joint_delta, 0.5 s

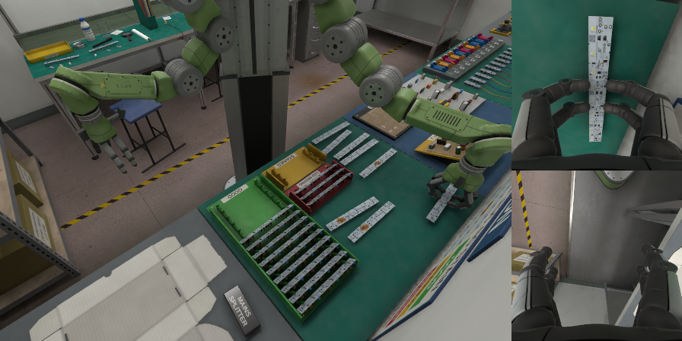R joints 55 -33 74 73 117 151 15, 278 -474 153, 0 0 -100, 67 74 0, 126, tips 18 -74 147, 18 74 147, -18 74 147, -18 -74 147. L joints 46 28 15 45 146 107 -39, 445 575 11, 0 0 -100, 76 65 0, 19, tips 18 19 130, 18 -16 130, -18 -17 130, -18 18 130. Torso joints 756. Base. Camera 914 -38 736, -67 1 -74, 7 100 -4

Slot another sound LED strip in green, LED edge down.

L455308667692413679445485t500499500i500504498m500504498r500495498 B500500500
